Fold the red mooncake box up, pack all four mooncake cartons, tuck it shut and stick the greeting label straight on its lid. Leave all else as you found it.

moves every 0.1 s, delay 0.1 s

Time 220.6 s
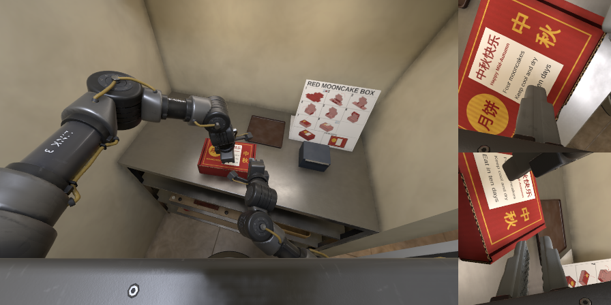C554 R522651348499549587507413549014e563645250 L502658358514596524504524403000e438564333 E500554

hold
R508495498500500500540 L481491503500500500540e483488502
R516490497500500500540 L462481505500500500540
R521487497500500500540 L447474508500500500540
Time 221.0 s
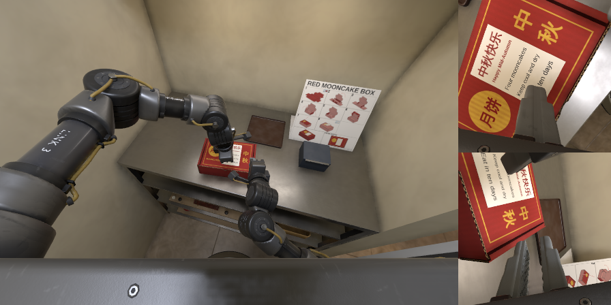C554 R524649348499549587507413549015e563644249 L498656359514596524504524403000e436563333 E500554

R520486497500500500540e507498492 L447475507500501500540
R521487497500500500533e502498487 L447476508500500500540
R521488496 L451476508500500500540
R514492497 L468485504499500500528
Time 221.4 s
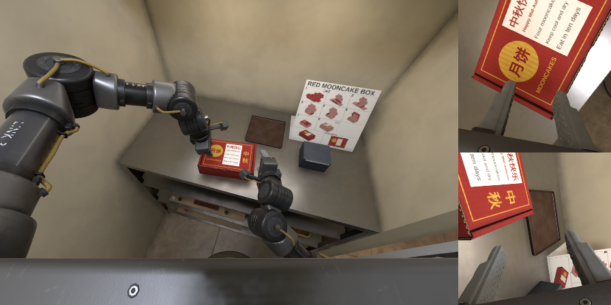C554 R532645346499549587507413549070e566645247 L479647362514596525504524403049e418554332 E500554

L486493502
hold
L501500501
hold
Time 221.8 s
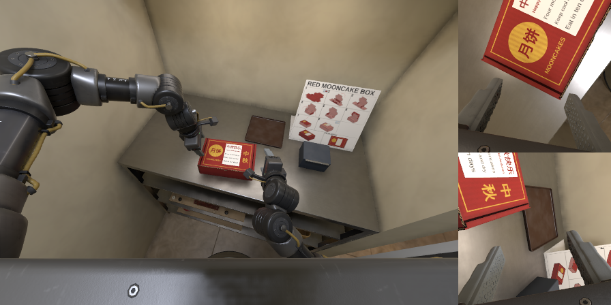C554 R534643346499549587507413549070e567645245 L472644363514596524504523403070e409551330 E500554

hold
hold
R499499499 L500499499
hold
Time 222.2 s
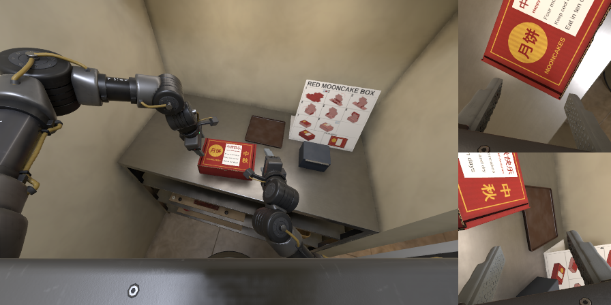C554 R534643346499549587507413549070e567645246 L473644363514596524504523403070e410551330 E500554

R500500499
R500500499
hold
hold
